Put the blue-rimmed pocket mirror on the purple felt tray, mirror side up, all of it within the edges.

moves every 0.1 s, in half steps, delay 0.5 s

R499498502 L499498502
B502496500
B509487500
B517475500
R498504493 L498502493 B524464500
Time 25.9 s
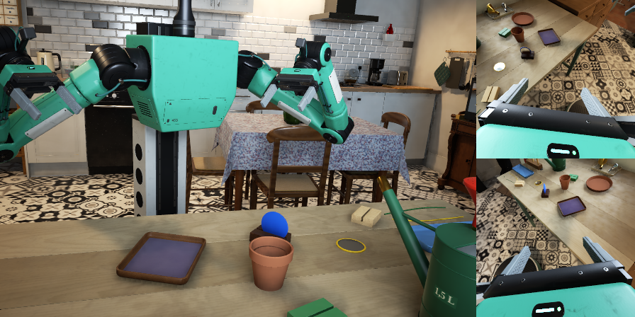C516 R404540464571565474468497405110e328574526 L530536513454565439423505563110e592564604

B529457500
B532453500
B531454500
B528458500
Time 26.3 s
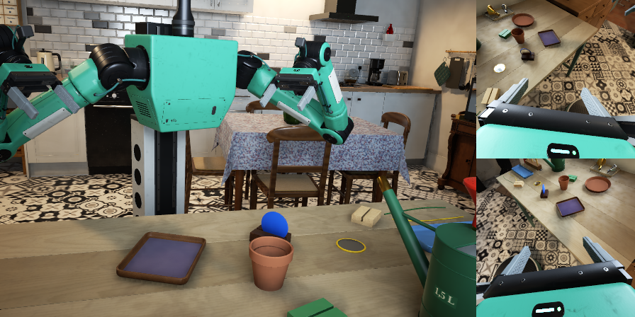C516 R402539459571565473468497405110e325574520 L528536508454564439423505563110e590564597

B524465500
R502494509 B517475500
B508488499
hold
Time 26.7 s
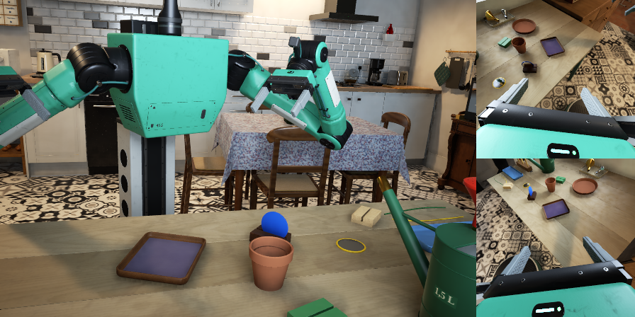C516 R394540434571565474468498405110e318574497 L520537484454565439423504563110e582564575

hold
hold
hold
hold
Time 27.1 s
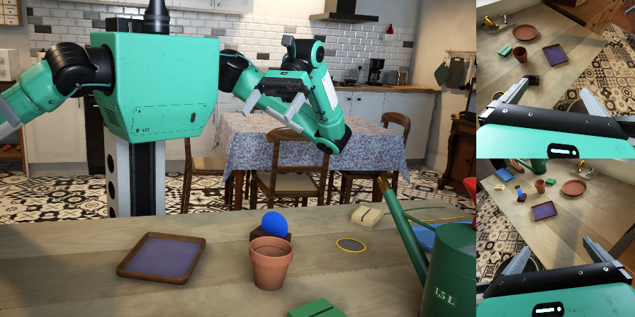C516 R390540421571565474468498405110e314574484 L516537470454565440423504563110e578564562

hold
hold
hold
hold
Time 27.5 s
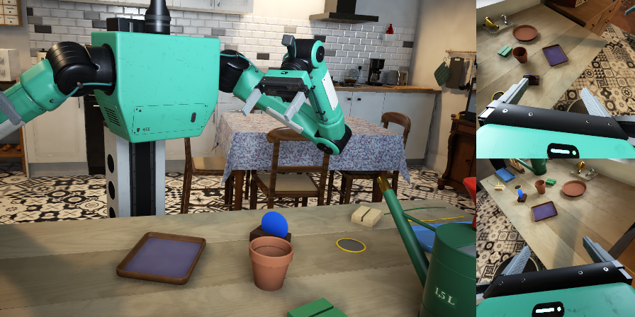C516 R390539423571565474468497405110e314574485 L516536472454565439423505563110e578564562

L507508490
L516520473499498502500
L525536455499494504500
L531548440496492505500
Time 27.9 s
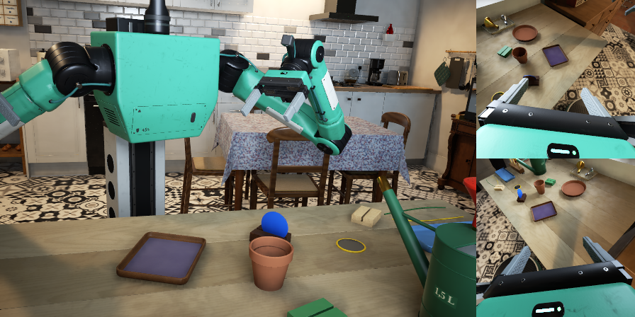C516 R390540423571565474468498405110e314574485 L516536471454565439423505563110e578564562

L533556434496492505500
L533560434497492503500
L530564436497492503500
L525568441496492505500
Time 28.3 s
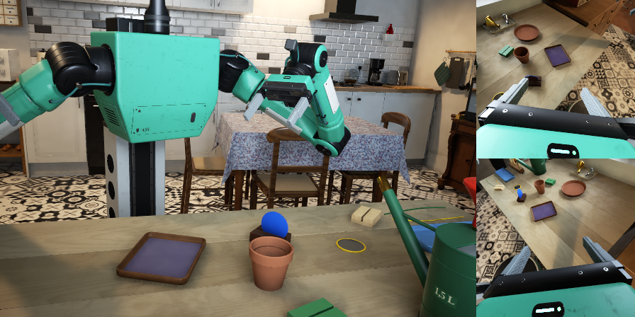C516 R390540423571565474468498405110e314574485 L519540467454564439422504563110e578565561

L517570447496492505500
L510570455497492503500
L504554472
L500536485499498502500
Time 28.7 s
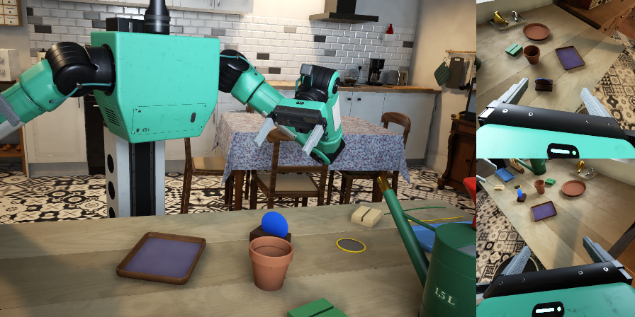C516 R390540423571565474468498405110e314574485 L525553452455562435419502558110e574571560

L501516496
L499504502
hold
hold
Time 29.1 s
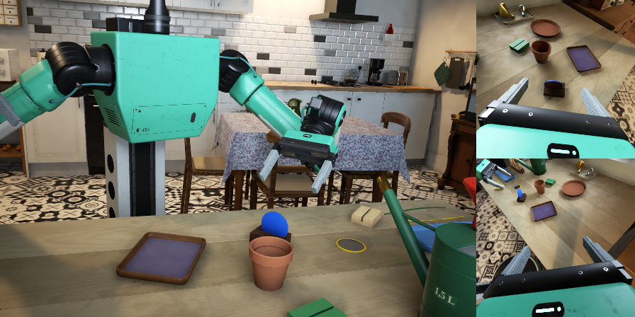C516 R390540422571565474468498405110e314574485 L528569440457559432416500554110e567579559

hold
hold
L501496504
hold
L501496504
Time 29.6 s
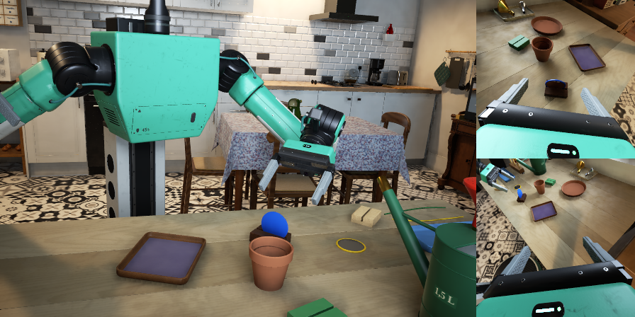C516 R390540423571565474468498405110e314574485 L528572440457559432416500554110e566580559

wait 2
L494514498498498499492
L491532493498498499484
L487546488500498500500e476526497
L484550483500496500492
L483548481
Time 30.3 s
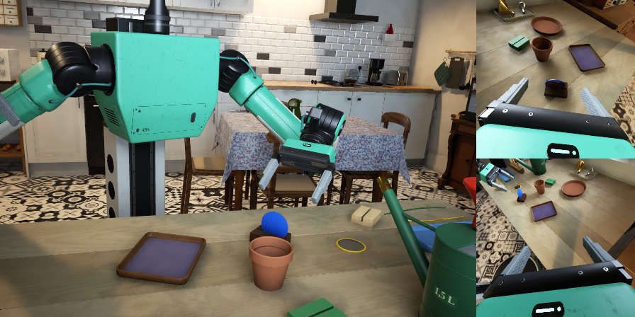C516 R390540423571565474468498405110e314574485 L528571440457559432416500554110e567580559

L485538481500498500492
L490526485
L494514492
L499506498
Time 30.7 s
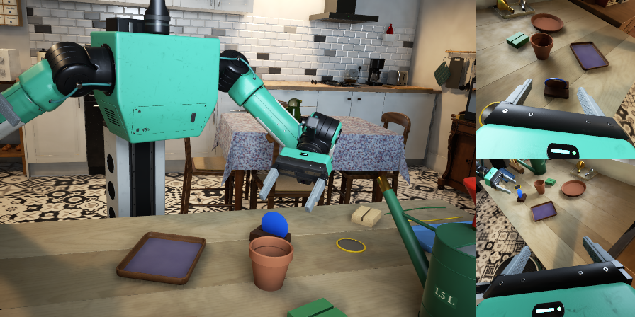C516 R390540423571565474468498405110e314574485 L526579438458559431415500552086e562585559

hold
hold
L499496502500500500471
hold
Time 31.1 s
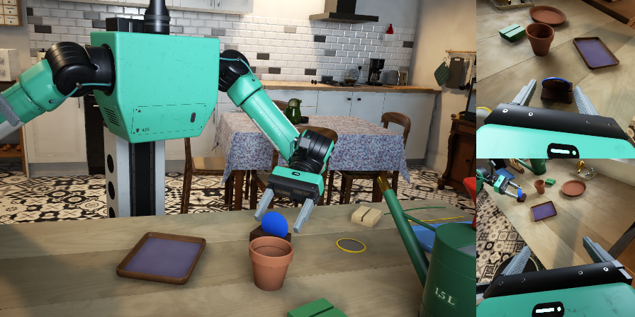C516 R390540422571565474468498405110e314574485 L523587433459559431414500551078e559587557

hold
hold
hold
hold
